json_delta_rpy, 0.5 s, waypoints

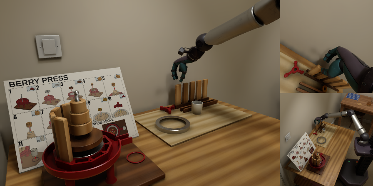R 711 -358 172, 16 -6 -98, 94 -31 17, 26, tips 15 26 124, 24 67 125, 6 67 125, -10 40 66, -21 39 60. Base. Camera 187 526 402, 64 -71 -29, -75 -66 -3

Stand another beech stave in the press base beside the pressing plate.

{"arm": {"position": {"x": -2.1, "y": 0.7, "z": -36.8}, "rotation": {"roll": 0.2, "pitch": -0.4, "yaw": -0.5}, "thumb": {"thumb_x": 0.2, "thumb_y": 0.1, "thumb_z": 0.0}, "index": {"index_x": 0.1, "index_y": -0.2, "index_z": 0.2}, "middle": {"middle_x": 0.1, "middle_y": 0.4, "middle_z": 0.2}, "ring": {"ring_x": 0.0, "ring_y": 0.0, "ring_z": 0.2}, "little": {"little_x": -0.4, "little_y": 0.0, "little_z": 0.1}}, "base": {"forward": -0.1, "left": -0.1, "turn_left": 0.0}}
